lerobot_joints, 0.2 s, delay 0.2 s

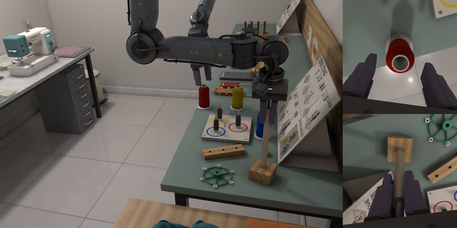R joints -12 0 0 105 -6 -93 -81, 363 -239 220, 0 0 -100, -100 7 0, 18. L joints 23 57 -119 113 17 -51 -114, 75 238 136, 13 -6 -99, -44 -90 0, 66. Torso joints 776. Base. Camera 347 -1099 688, -28 84 -47, 96 28 -7
{"right_j1.pos": -11.8, "right_j2.pos": -0.4, "right_j3.pos": 0.3, "right_j4.pos": 104.7, "right_j5.pos": -5.8, "right_j6.pos": -93.0, "right_j7.pos": -80.5, "right_grip.pos": 19, "left_j1.pos": 23.0, "left_j2.pos": 56.6, "left_j3.pos": -119.4, "left_j4.pos": 113.2, "left_j5.pos": 16.7, "left_j6.pos": -51.0, "left_j7.pos": -113.9, "left_grip.pos": 71, "t1.pos": 776.3, "forward.pos": 0.0, "left.pos": 0.0, "turn_left.pos": 0.0}

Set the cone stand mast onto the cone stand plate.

{"right_j1.pos": -11.8, "right_j2.pos": -0.7, "right_j3.pos": 0.6, "right_j4.pos": 107.4, "right_j5.pos": -6.0, "right_j6.pos": -95.6, "right_j7.pos": -80.7, "right_grip.pos": 0, "left_j1.pos": 23.0, "left_j2.pos": 56.6, "left_j3.pos": -119.4, "left_j4.pos": 113.1, "left_j5.pos": 16.7, "left_j6.pos": -51.0, "left_j7.pos": -113.9, "left_grip.pos": 71, "t1.pos": 776.4, "forward.pos": -0.1, "left.pos": -0.1, "turn_left.pos": 0.0}
